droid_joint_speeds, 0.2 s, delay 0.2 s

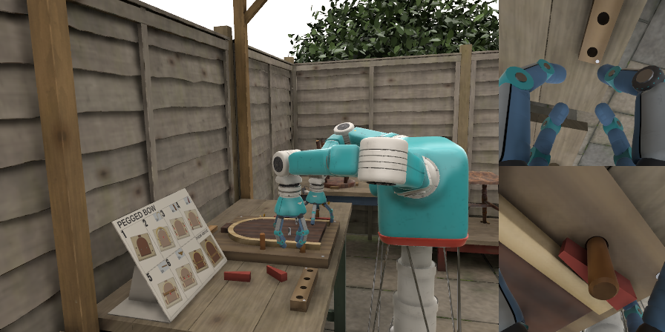R joints 88 66 -100 123 -99 64 75, 384 -250 53, 6 -2 -100, -100 -3 -6, 126, tips 0 -98 105, 98 0 106, 0 68 120, -98 0 106. L joints 77 100 -72 125 -77 83 -77, 350 402 184, 0 0 -100, -49 -87 0, 42, tips 0 28 123, 27 0 123, 0 -28 123, -28 0 123. Torso joints 416. Base. Camera 124 1426 557, 31 -94 -15, -95 -31 -4

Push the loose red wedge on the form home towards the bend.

[0.00, 0.00, 0.00, -0.01, -0.06, -0.02, 0.02, 0.00, 0.000, 0.000, 0.000, 0.000, 0.000, 0.000, 0.000, 0.000, 0.000, 0.000, 0.000, 0.000, 0.00, 0.00, 0.00, 0.00, 0.00, 0.00, 0.00, 0.67, 0.000, 0.000, 0.000, 0.000, 0.000, 0.000, 0.000, 0.000, 0.000, 0.000, 0.000, 0.000, 0.001, 0.000, 0.000, 0.00]
